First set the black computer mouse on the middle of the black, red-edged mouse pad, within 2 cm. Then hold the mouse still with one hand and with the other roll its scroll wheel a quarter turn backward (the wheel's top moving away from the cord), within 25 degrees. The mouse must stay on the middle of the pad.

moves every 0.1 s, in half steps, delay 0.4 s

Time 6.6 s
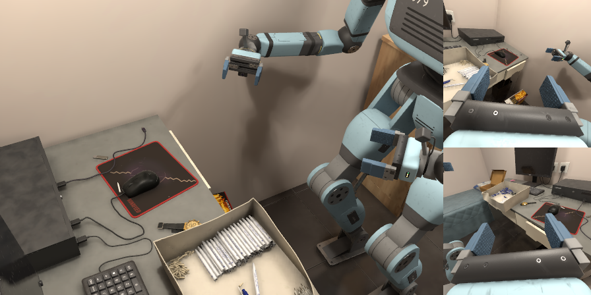C543 R518698549480507402402492520094e622705626 L588676442409507541541489591094e725704429

hold
R498500499503498513500 L501500498488502505500
R495502497506498531500 L499498498472502513500
R490504491509496546500 L496498493457504520500
R485506488512494557500 L494496490446506523500
R481506487513494561500 L495496488442508524500
R479506484513494561500 L495496488441508526500
R478506482513492561500 L493494488441508526500
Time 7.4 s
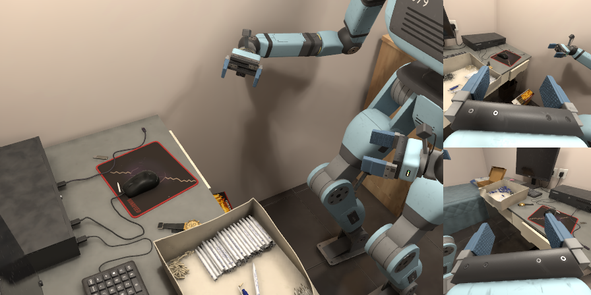C543 R517699548480507402406471517094e621706624 L587675441409507542542510590094e725703424

R476506481513492561500 L491492487441508526500
R472506480513492561500 L489494487441508526500
R472506480513492561500 L489494487441508528500
R473506478511494561500 L489492487441510528500
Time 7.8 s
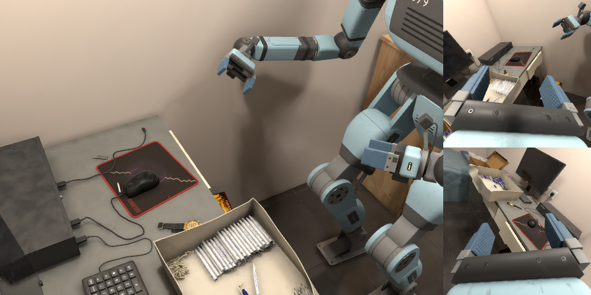C543 R512700544482508402429430507094e616708619 L586674438410508544540556572094e724697411

R473504478511494561500 L489492487441510528500
R473504478513492561500 L487492488441510526500
R471502478513492561500 L486490490441510526500
R469500475511492559500 L484490490443510528500
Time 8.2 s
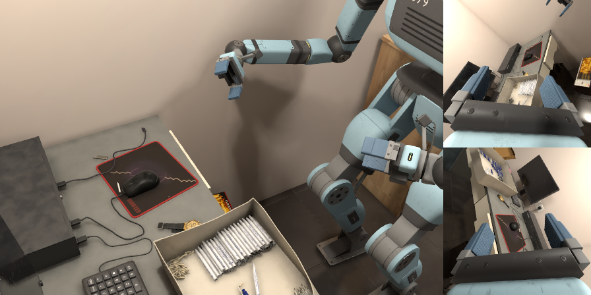C543 R506701540484509402469405497094e609709613 L584673435411509545528589536094e721691398

R471500476511492559500 L484490492443510528500
R471498476513492561500 L482490491441510528500
R469498475513492561500 L481490493441510528500
R469496475513492559500 L481490495443512528500
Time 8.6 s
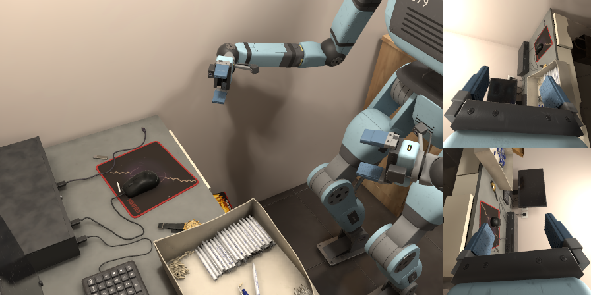C543 R500702535485511402516402487094e602709608 L580671433413511547509599492094e716684388

R471494476511492559500 L481490495443512528500
R471492476511492559500 L478490496443512528500
R472492474513492559500 L476490498443512528500
R471490476515492560500 L475488500441510528500
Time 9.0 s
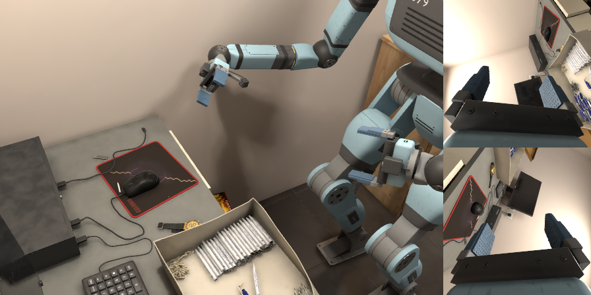C543 R493701529486514402559421481094e594708604 L576668432414514549485585450094e711679381

R469488475513492559500 L475488502443510528500
R472486474513492559500 L474488503443512526500e465488484
R472486474515492560500 L472488503443514526500e462486486
R472484474516490558500 L470488504443514528500e460484485
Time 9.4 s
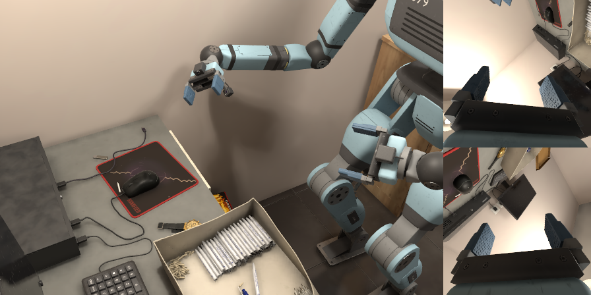C543 R486699524486517403588458480094e587707601 L571666431415517549464550421094e704675376

R474482474518490558500 L469486506443512528500e459484485
R473480476518490558500 L468486510441512526500
R474478474518490557500 L468486512441512526500
R474476474520490557500 L465486514443514526500
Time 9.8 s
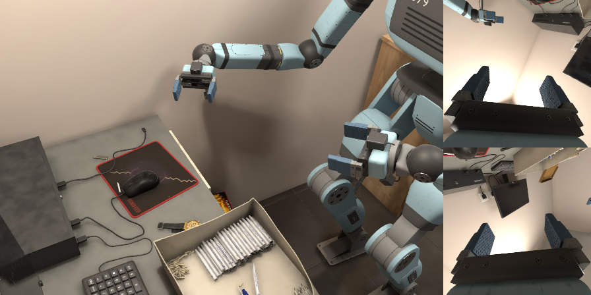C543 R480696518484521404599504484094e580704598 L565663432416520550450503414094e695671373

R474474474520490557500 L465486514443514526500
R474474474520488555500 L463486515441514526500
R476474475522488556500 L462486519441514526500
R475470477524488556500 L461486521442514524500
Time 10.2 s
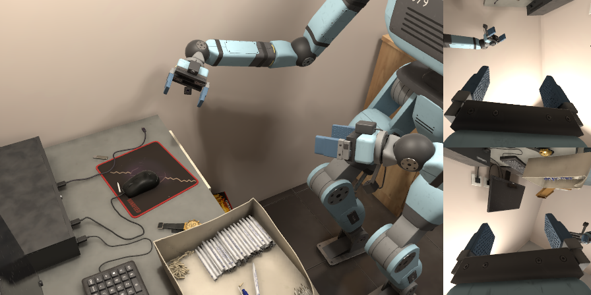C543 R474691512481527406588548496094e572701596 L557660435416524548446455428094e685668370

R478468475527488555500 L461486521442514524500
R478468475527488553500 L459484522442514524500
R477468477529488553500 L456484526440514521500
R477466477532486552500e462470496 L455484527440514521500
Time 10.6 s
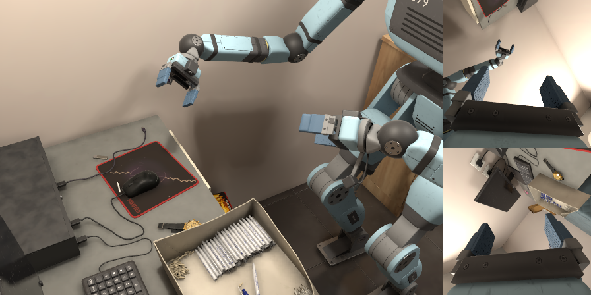C543 R468685507476534409559579514094e564696595 L549657439416528546453420463094e673663368

R478464475534486550500 L455484529440516521500
R478462475537486549500 L453484527441516519500
R479462478537486547500 L453484529439516519500
R479462478540484546500 L452484533440516517500
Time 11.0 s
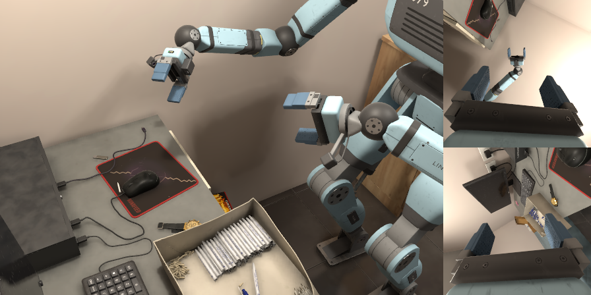C543 R463678501469544415521590539094e555689595 L539654444415533541468406508094e659657368

R481460478542484544500 L451482535440516517500
R481458478544484543500e457452484 L451482537440516515500
R480458480547484541500e458450478 L449482536438516515500
R481458478550482538500 L448482538439516513500
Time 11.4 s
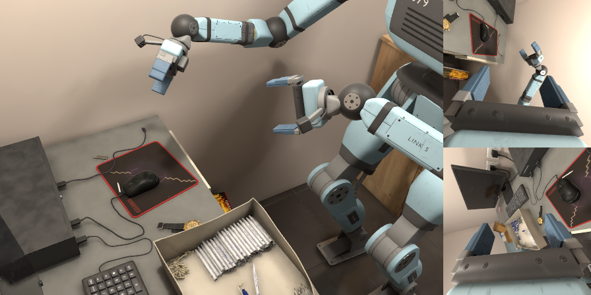C543 R458670496460554426484575564094e545680594 L529651451414538535485417554094e644647370

R481458478553482535500 L448482540439516511500
R482458481550484530500 L448484540442518509500
R484460481545484524500 L450484539444516508500e436436545
R488466482531488516500 L458486532453514506500
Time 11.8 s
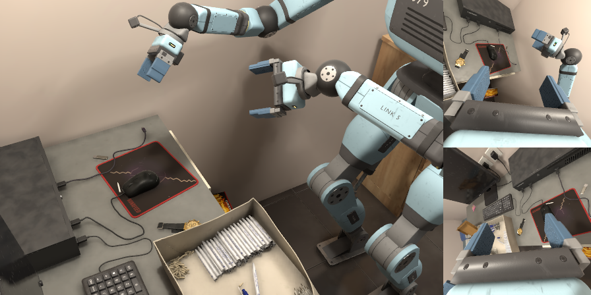C543 R454661491450564442455538581094e535668591 L517647459414543527503450587094e627633376

R491472485512496507500 L469488525464510505500
R496484493 L482492514479506503500
L495496505492502500500
L500500500
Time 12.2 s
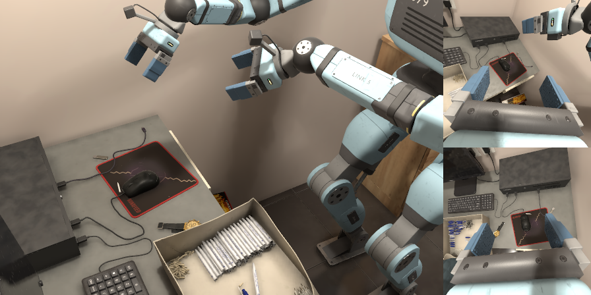C543 R450652487443571458442501582094e528656584 L507643468414547519516490598094e614619385

R501500498500500500500
hold
R500502500 L500502500
R500508500e501512498 L500508500e500510500
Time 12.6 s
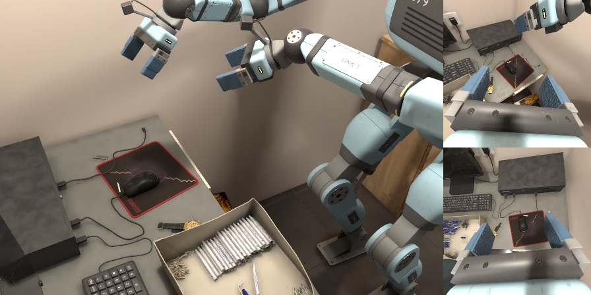C543 R450650486442571459442500582094e527654583 L504642469414548517519500598094e611614388

R500516500e501520498 L500516500e500518500
R500524500e501526498 L500524500e500524500
R500528500e500530500 L500530500e500530500
R500536500e500538500 L500538500e500538500
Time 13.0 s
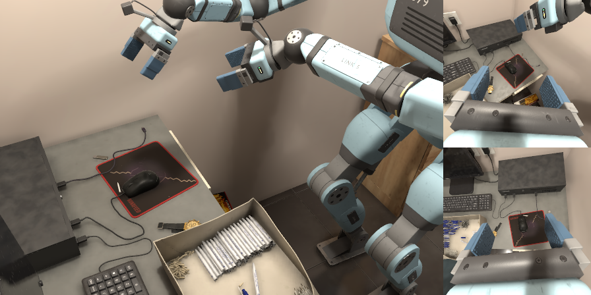C543 R450651486442571459442500582094e527655583 L504643469414548517519500598094e611615388

R500544500e500542500 L500542500e500542500
R500550500e502544501 L500548500e500546500
R500550500e502542501 L500550500e500546500
R500542500e500540500 L500544500e500542500
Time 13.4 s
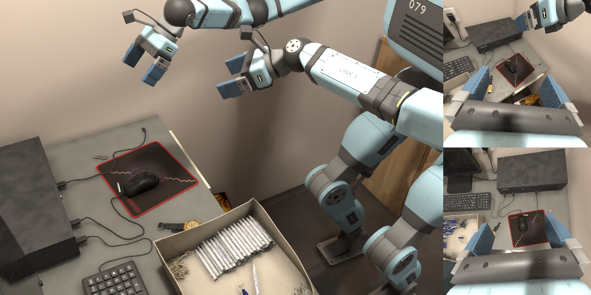C543 R450657486442571459442500582094e527662583 L504650469414548517519500598094e611622388

R500538500e498540499 L500538500e500538500
R500542500e500542500 L500540500e500542500
R500540500e500540500 L500540500e500540500
R500540500e500540500 L500540500e500540500
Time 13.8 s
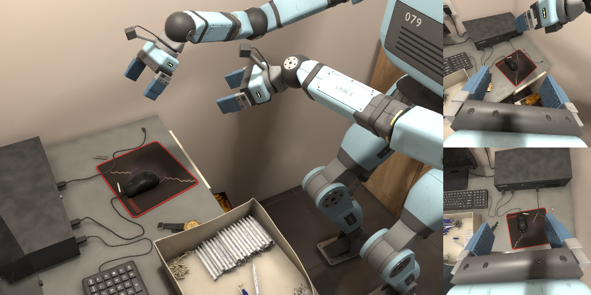C543 R450668486442571459442500582094e528672583 L504660469414548517519500598094e611632388

R500540500e500540500 L500540500e500542500
R500540500e500540500 L500540500e500540500
R500538500e500538500 L498538499e500538500
R500538500e500538500 L500538500e500538500
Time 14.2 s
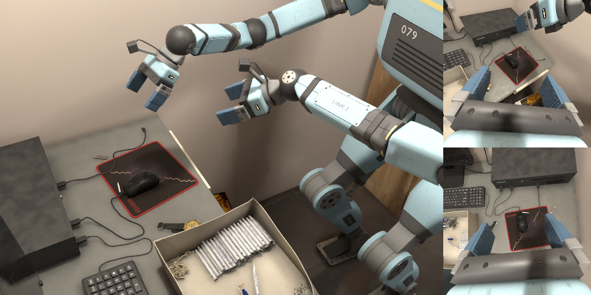C543 R450677486442571459442500582094e528681583 L504669469414548517519500598094e611641388

R500538500e500538500 L500538500e500538500
R500538500e500538500 L500538500e500538500
R500538500e500538500 L500536500e500536500
R500538500e500538500 L500538500e500538500
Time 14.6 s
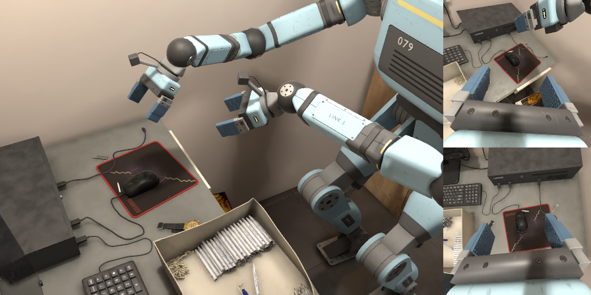C543 R450686486442571459442500582094e528689583 L504678469414548517519500598094e611650388

R500536500e500538500 L500538500e500538500
R500536500e498538499 L500538500e500538500
R500540500e500542500 L500540500e500540500
R500544500e500542500 L500542500e500542500
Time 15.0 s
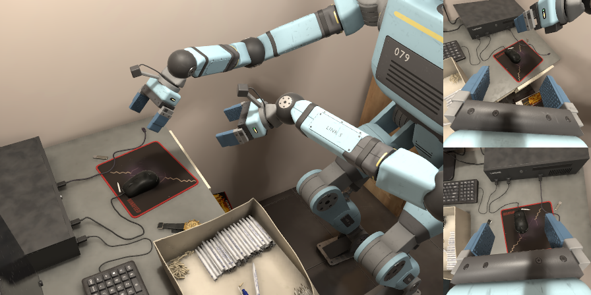C543 R450694486442571459442500582094e528698583 L504687469414548517519500598094e611658388

R500544500e500542500 L500544500e500542500
R500542500e500542500 L500542500e500544500
R500540500e500542500 L500540500e500542500
R500542500e500542500 L500542500e500542500
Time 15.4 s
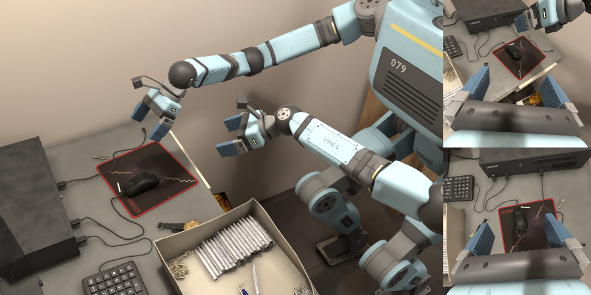C543 R450703486442571459442500582094e528707583 L504695469414548517519500598094e611667388

R500542500e500542500 L500542500e500542500
R500542500e500540500 L500542500e500540500
R500538500e500538500 L500538500e500538500
R500536500e501538498 L500536500e500538500
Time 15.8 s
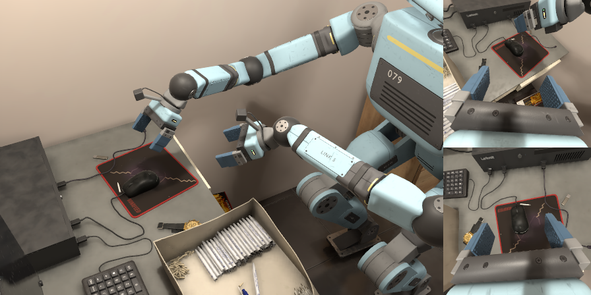C543 R450713486442571459442500582094e528716583 L504705469414548517519500598094e611677388

R500536500e501538498 L500538500e500538500
R500538500e500538500 L500538500e500538500
R500538500e498538499 L500536500e500536500
R500532500e498536499 L500530500e500534500
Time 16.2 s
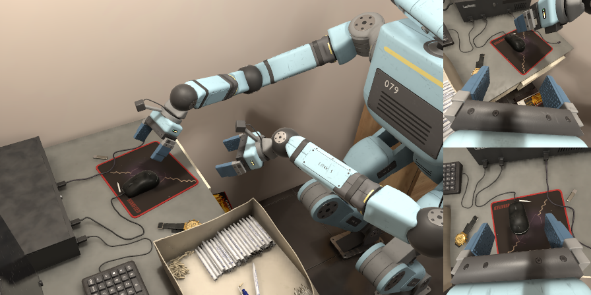C543 R450721486442571459442500582094e528725583 L504713469414548517519500598094e611685388

R500524500e497530497 L500524500e501528498
R500514500e499520498 L500516500e500518500
R500508500 L500510500
hold
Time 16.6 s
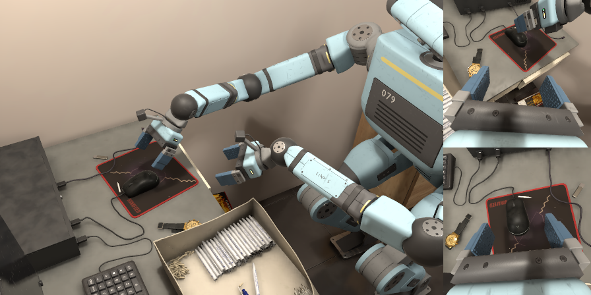C543 R450729486442571459442500582094e528733583 L504721469414548517519500598094e611693388

hold
hold
hold
hold
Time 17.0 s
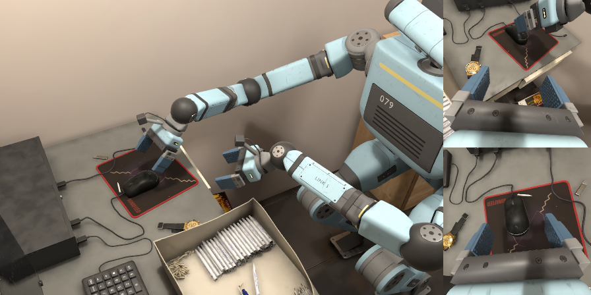C543 R450731486442571459442500582094e527736583 L504723469414547517519500598094e611696388

R493516488500496500500
R485532477500494500500
R481542476500494500500
R482544483500496500500
R485542488
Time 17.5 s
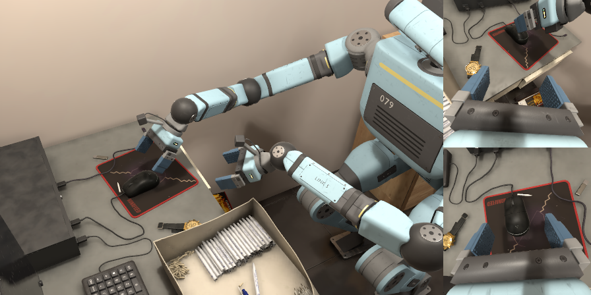C543 R450731486442571459442500581094e528736582 L504724469414548517519500598094e611696388

R489536489
R491530494
R493522496
R497512497
